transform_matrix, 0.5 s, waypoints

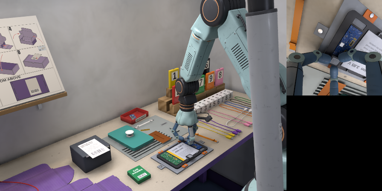R 360 -83 814, -3 2 -100, 3 100 2, 21, tips 0 -16 130, 17 8 131, -17 9 132. Base. Camera -254 700 1426, 69 -62 -37, -68 -73 -5
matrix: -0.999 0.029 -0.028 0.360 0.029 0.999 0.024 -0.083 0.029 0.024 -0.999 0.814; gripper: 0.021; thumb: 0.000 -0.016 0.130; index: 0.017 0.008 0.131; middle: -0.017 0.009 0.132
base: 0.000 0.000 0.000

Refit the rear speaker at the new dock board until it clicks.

matrix: -1.000 0.029 0.008 0.359 0.028 1.000 -0.009 -0.082 -0.008 -0.009 -1.000 0.812; gripper: 0.005; thumb: 0.000 -0.012 0.128; index: 0.005 0.002 0.123; middle: -0.005 0.002 0.124
